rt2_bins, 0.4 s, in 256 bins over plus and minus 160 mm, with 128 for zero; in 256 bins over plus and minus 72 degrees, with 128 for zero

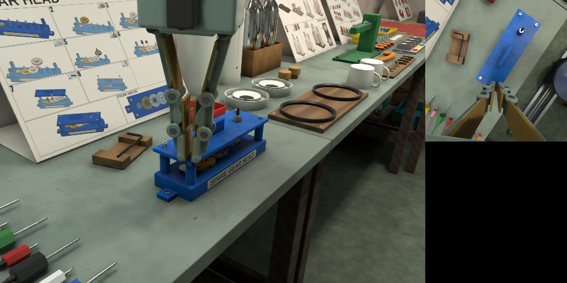R 786 385 91, 0 0 -100, -90 -43 0, 7. Base. Camera 464 774 331, 53 -73 -42, -80 -60 4

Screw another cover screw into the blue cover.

0 128 128 128 128 129 65 246 128 128 128
